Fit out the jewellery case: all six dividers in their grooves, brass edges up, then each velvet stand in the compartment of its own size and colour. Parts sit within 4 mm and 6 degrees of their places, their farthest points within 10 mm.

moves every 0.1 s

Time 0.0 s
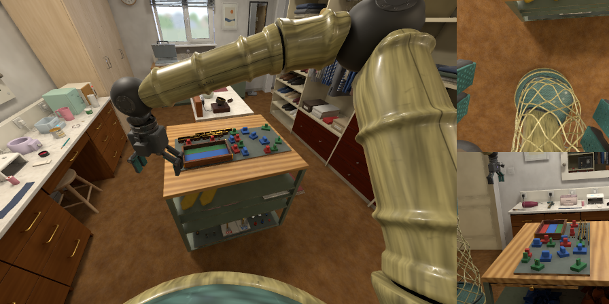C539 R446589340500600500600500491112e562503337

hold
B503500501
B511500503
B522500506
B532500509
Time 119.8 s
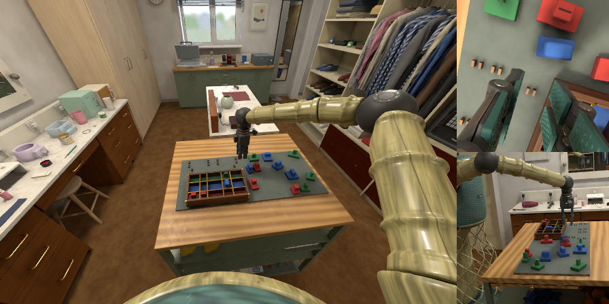C539 R518643424500600500515500401030e601546348

R535507535501499500500
R534510535501499499500
R531515531
R527518527501499500500
R518518518501499500500
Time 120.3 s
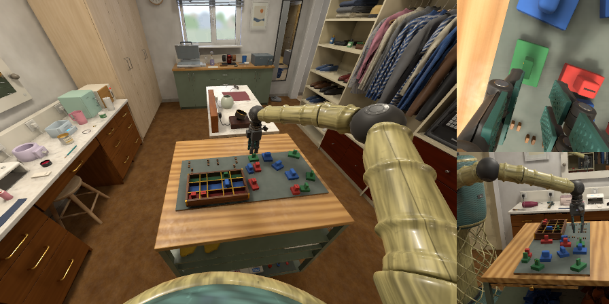C539 R538650444500600499517500401030e602556349

R508515509
R501509502
hold
hold
hold
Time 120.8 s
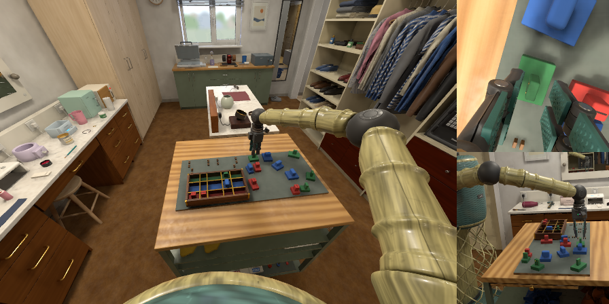C539 R540654446500600500517500402030e601559350

R500504501500500500494
R500507501500500499500
R500509500
R500509499
R500509499
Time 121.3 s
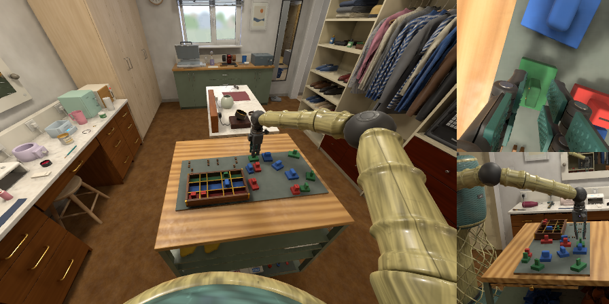C539 R540657446501600500517500402024e601561351

R500508500
R500506500
R500504500
hold
hold
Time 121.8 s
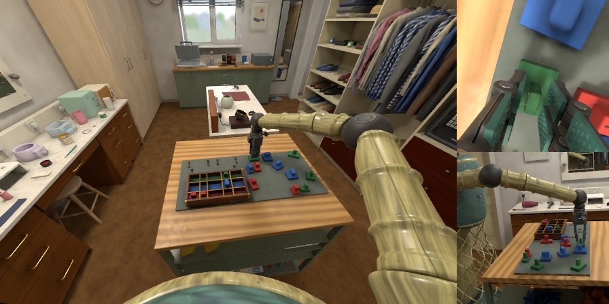C539 R540661446501600500517500402024e600563351

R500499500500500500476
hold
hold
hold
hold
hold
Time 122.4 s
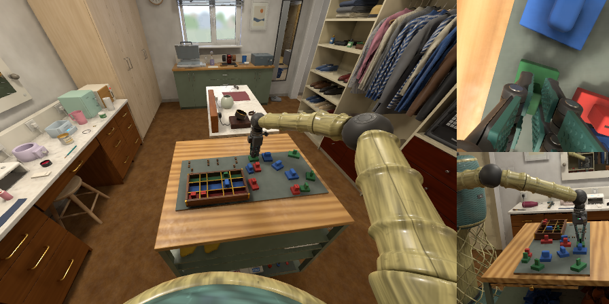C539 R540661446501600500517500402011e600563351

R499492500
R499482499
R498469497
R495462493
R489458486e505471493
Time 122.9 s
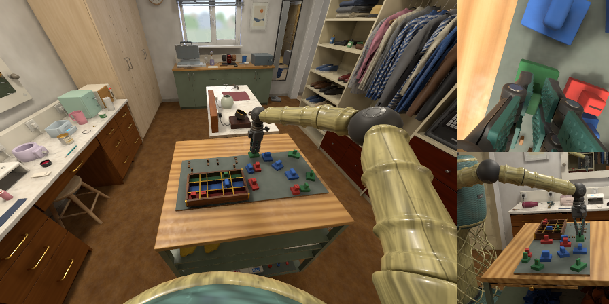C539 R540649445501600501517500402012e602556349

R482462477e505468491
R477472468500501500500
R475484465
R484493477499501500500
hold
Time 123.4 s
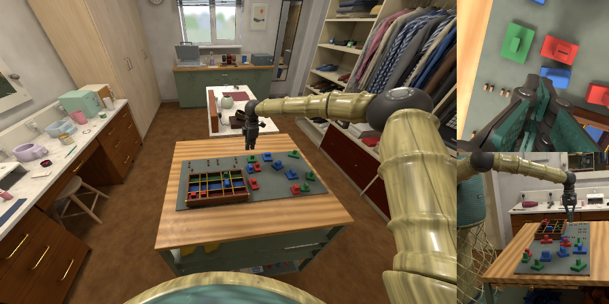C539 R530636431501600501517501401000e605543345

hold
R501494503500500500530
R504488506
R512489518500502500500
R518499528500503500500
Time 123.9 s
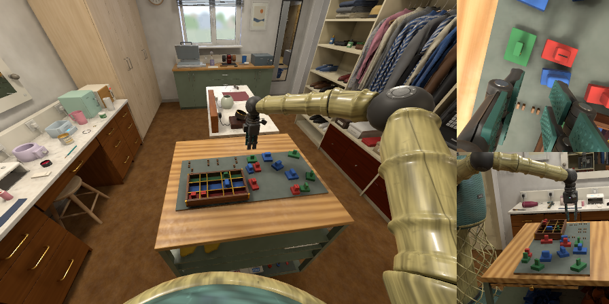C539 R532633435501600501515501401030e604542346

R517518527500503500500
R512535518500503500500
R506542508
R502540503
R500531501
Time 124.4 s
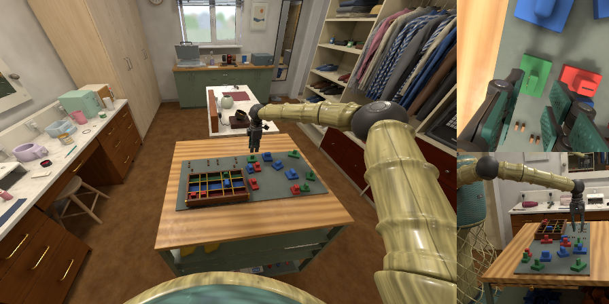C539 R538649443501600500511500401030e601554349

R499520500
R500509500
R500502499
hold
hold
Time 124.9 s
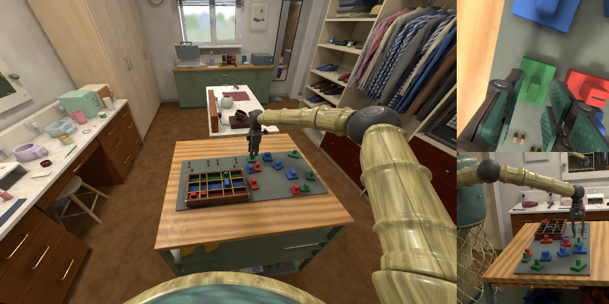C539 R538654443501600501511500401030e601557350

R500504500500500500494
R499508499
R499509499
R500508500
R500508500
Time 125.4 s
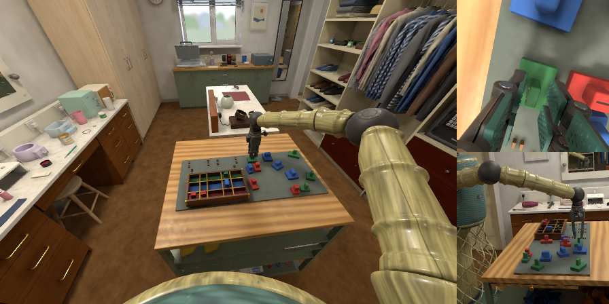C539 R537658443501600500511500401024e601559350

R500508500
R500505500
R500503500
hold
R499501500500500500476
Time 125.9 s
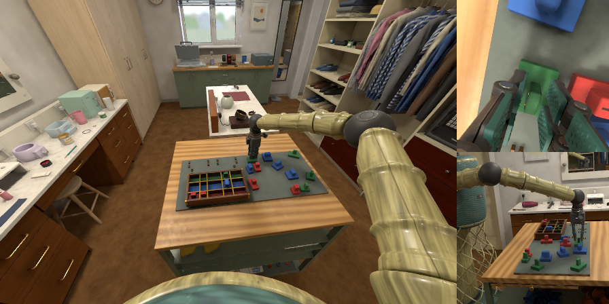C539 R538661443501600500511500401024e600560351

R499500500
hold
hold
hold
hold
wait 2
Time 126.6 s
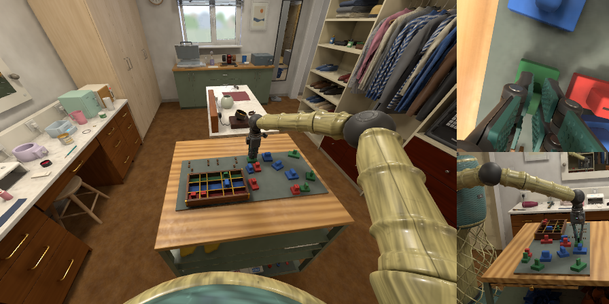C539 R537661443501600500511500401011e600560351

R500490499
R500479499
R498465496
R493457491
R485458481
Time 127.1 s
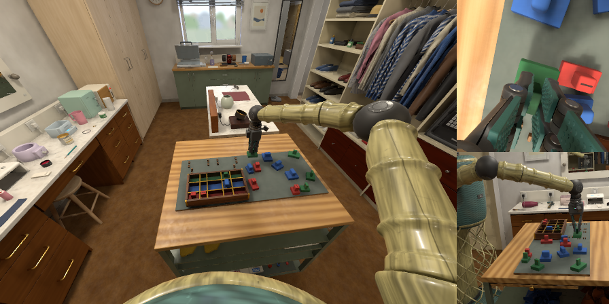C539 R535645440501600501511501401011e602553349

R478465470
R473477462
R470488457499499500500
R469498455e500483495
R468504455499499501500e498487497
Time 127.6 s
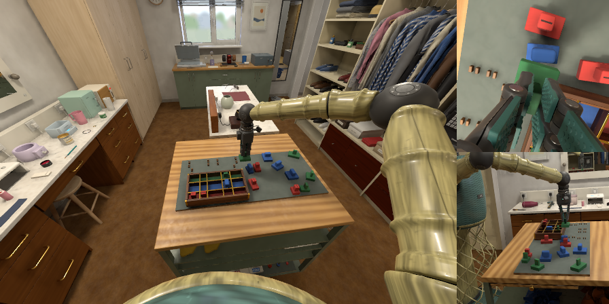C539 R521637419501600501512501401011e605540344

R469510457
R473514461
R481515473
R489514485499499500500
R495509494
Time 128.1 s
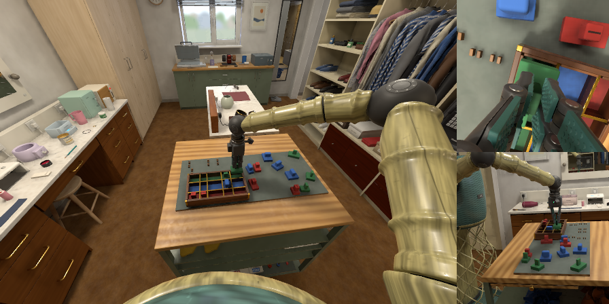C539 R510644404501600500513500401011e602538345

hold
hold
R500500499
hold
R500503500
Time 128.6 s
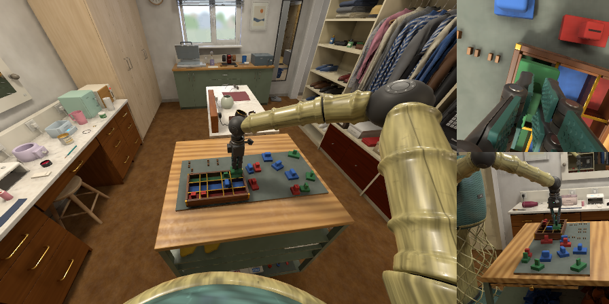C539 R510645404501600500513500401011e602539345

R500506500
R500509499
R500509499
R500509500
R500508500
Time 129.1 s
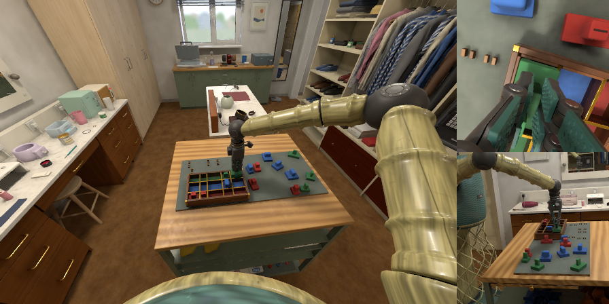C539 R510649404501600500513500401011e602541346

R500508500
R499509500
R499511500
R500513499
R500512499
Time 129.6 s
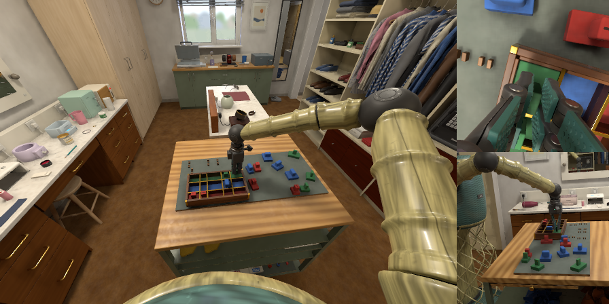C539 R510655404501600500513500401011e601544347

R500511500
R500508500
R500505500
R500502500
hold
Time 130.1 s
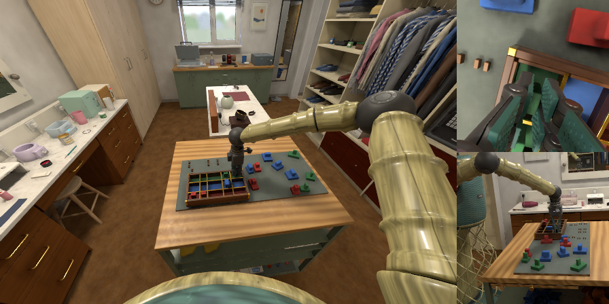C539 R510658404501600500513500401011e600546348

hold
R500501500500500500510
R500501500500500500509
hold
hold
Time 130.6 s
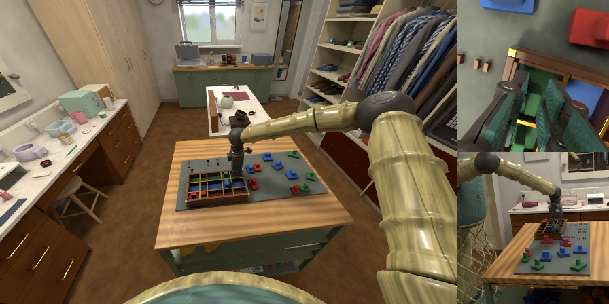C539 R510659404501600500513500401020e600546348

R500496499
R500489499
R506481497
R516476492500498500500
R528479487500496500500
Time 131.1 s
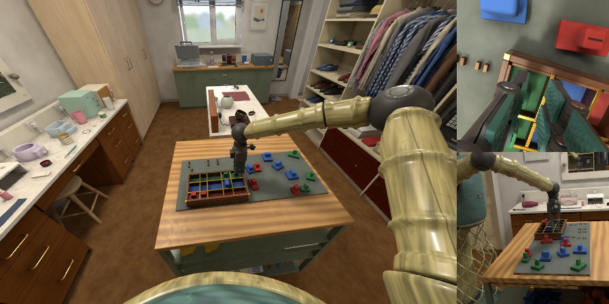C539 R514652402501600501514500401020e605542345

R538489482500494500500
R540500482500493500522
R537508483499493500500
R527512487499495500500
R515514493
